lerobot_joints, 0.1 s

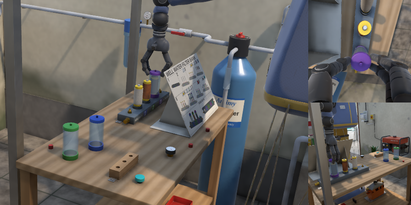R joints 82 56 -97 82 -76 -3 112, 797 -539 167, 0 -1 -100, 100 6 0, 49, tips 0 -34 176, 15 37 177, -15 38 178. Torso joints 880. Base. Camera -21 1427 798, 36 -87 -35, -91 -41 8
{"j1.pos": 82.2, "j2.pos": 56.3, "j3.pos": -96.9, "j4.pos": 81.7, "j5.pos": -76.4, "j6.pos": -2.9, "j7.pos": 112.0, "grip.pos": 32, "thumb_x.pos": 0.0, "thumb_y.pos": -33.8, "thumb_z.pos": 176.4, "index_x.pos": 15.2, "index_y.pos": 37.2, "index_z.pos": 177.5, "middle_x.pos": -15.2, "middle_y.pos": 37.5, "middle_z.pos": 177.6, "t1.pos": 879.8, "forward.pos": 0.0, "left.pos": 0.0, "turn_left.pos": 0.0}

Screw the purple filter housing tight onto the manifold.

{"j1.pos": 80.9, "j2.pos": 56.1, "j3.pos": -94.8, "j4.pos": 81.3, "j5.pos": -77.1, "j6.pos": -3.8, "j7.pos": 137.0, "grip.pos": 22, "thumb_x.pos": 0.0, "thumb_y.pos": -19.4, "thumb_z.pos": 172.2, "index_x.pos": 15.2, "index_y.pos": 28.8, "index_z.pos": 176.0, "middle_x.pos": -15.2, "middle_y.pos": 28.0, "middle_z.pos": 176.1, "t1.pos": 879.7, "forward.pos": 0.1, "left.pos": 0.0, "turn_left.pos": 0.0}
